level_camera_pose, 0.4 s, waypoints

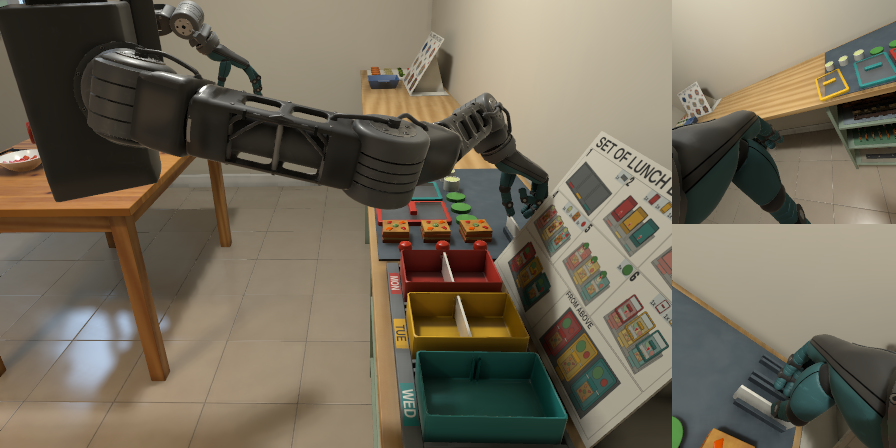R 362 417 883, 1 100 1, 100 -1 -4, 14, tips 15 32 125, 23 62 125, 7 61 126, -10 40 66. L -275 258 1331, 0 100 0, -87 0 -49, 96, tips 15 12 123, 21 -106 124, 4 -106 125, -13 -107 122. Base. Camera 495, -1 44 90, 100 3 0
R590604471501600501600499496014t500500500i500500500m500500500r500500500 L431565583500600500413500451096t500500500i500500500m500500500r500500500 B500500500

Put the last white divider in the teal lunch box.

R590612471r500500499 L431564583
